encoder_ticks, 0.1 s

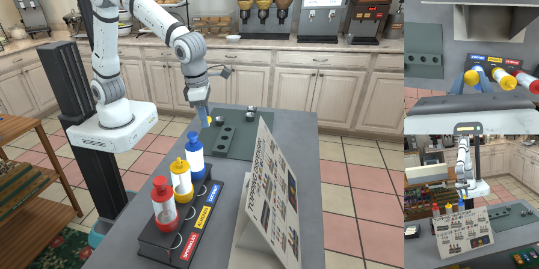R joints 21 18 100 6 56 -36, 560 -172 301, 13 4 -99, 20 -98 -1, 34. Torso joints 546. Base. Camera 799 -819 690, -31 78 -54, 94 33 -6
2287,2254,3189,2116,2680,1642,34,546,0,0,2048

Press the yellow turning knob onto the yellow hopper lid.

2348,2258,3148,2115,2717,1607,20,546,0,0,2048
